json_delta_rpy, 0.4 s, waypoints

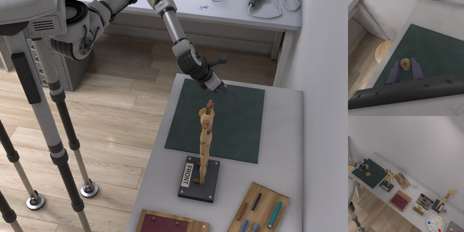R 737 -54 59, 62 16 -77, 25 -97 0, 28. Base. Camera 342 -1086 1098, 14 66 -74, 98 -21 -1

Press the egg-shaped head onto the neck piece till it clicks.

{"arm": {"position": {"x": -52.9, "y": -91.8, "z": 119.3}, "rotation": {"roll": -0.5, "pitch": 6.0, "yaw": -23.8}, "grip": 0.00}, "base": {"forward": -0.1, "left": -0.1, "turn_left": 0.0}}
